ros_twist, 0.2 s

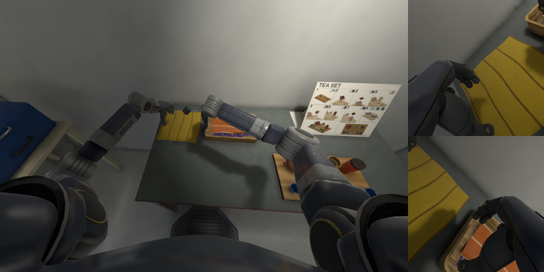R 586 22 129, 0 0 -100, 99 16 0, 72, tips 15 3 124, 23 90 126, 7 91 125, -10 40 66, -22 39 59. L 597 228 128, 1 0 -100, -97 23 -1, 71, tips 15 -3 124, 23 -90 125, 6 -90 125, -10 -40 66, -21 -39 60. Base. Head 3 56. Camera 103 4 696, 56 3 -83, 5 -100 0

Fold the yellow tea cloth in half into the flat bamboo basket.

right_twist: {linear: {x: -0.040, y: 0.182, z: -0.025}, angular: {x: -0.01, y: -0.03, z: -0.04}}
right_gripper: {position: 0.072}
right_thumb: {thumb_x: 0.000, thumb_y: 0.000, thumb_z: 0.000}
right_index: {index_x: 0.000, index_y: 0.000, index_z: 0.000}
right_middle: {middle_x: 0.000, middle_y: 0.000, middle_z: 0.000}
right_ring: {ring_x: 0.000, ring_y: 0.000, ring_z: 0.000}
right_little: {little_x: 0.000, little_y: 0.000, little_z: 0.000}
left_twist: {linear: {x: -0.035, y: 0.176, z: -0.027}, angular: {x: -0.01, y: -0.01, z: -0.05}}
left_gripper: {position: 0.072}
left_thumb: {thumb_x: 0.000, thumb_y: 0.000, thumb_z: 0.000}
left_index: {index_x: 0.000, index_y: 0.000, index_z: 0.000}
left_middle: {middle_x: 0.000, middle_y: 0.000, middle_z: 0.000}
left_ring: {ring_x: 0.000, ring_y: 0.000, ring_z: 0.000}
left_little: {little_x: 0.000, little_y: 0.000, little_z: 0.000}
cmd_vel: {linear: {x: 0.000, y: 0.000}, angular: {z: 0.00}}
head: {pan: 0.00, tilt: 0.00}
